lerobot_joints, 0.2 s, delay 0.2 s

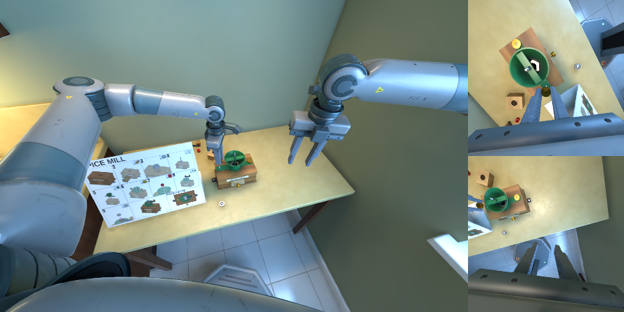R joints 102 37 -92 123 -79 89 -94, 488 -140 321, 0 0 -100, 0 -100 0, 44. L joints 90 35 -103 107 -94 78 162, 575 159 164, 0 0 -100, -100 1 0, 23. Torso joints 808. Base. Camera 134 13 711, 65 11 -75, 17 -99 0
{"right_j1.pos": 102.3, "right_j2.pos": 37.4, "right_j3.pos": -91.9, "right_j4.pos": 123.0, "right_j5.pos": -79.3, "right_j6.pos": 89.2, "right_j7.pos": -94.5, "right_grip.pos": 34, "left_j1.pos": 90.5, "left_j2.pos": 35.3, "left_j3.pos": -103.1, "left_j4.pos": 107.0, "left_j5.pos": -93.6, "left_j6.pos": 77.7, "left_j7.pos": 161.6, "left_grip.pos": 18, "t1.pos": 808.3, "forward.pos": 0.0, "left.pos": 0.0, "turn_left.pos": 0.0}

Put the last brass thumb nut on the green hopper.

{"right_j1.pos": 102.2, "right_j2.pos": 37.3, "right_j3.pos": -91.9, "right_j4.pos": 123.0, "right_j5.pos": -79.4, "right_j6.pos": 89.2, "right_j7.pos": -94.4, "right_grip.pos": 34, "left_j1.pos": 90.0, "left_j2.pos": 35.8, "left_j3.pos": -103.9, "left_j4.pos": 107.0, "left_j5.pos": -94.3, "left_j6.pos": 76.8, "left_j7.pos": 161.2, "left_grip.pos": 11, "t1.pos": 809.2, "forward.pos": 0.0, "left.pos": 0.0, "turn_left.pos": 0.0}
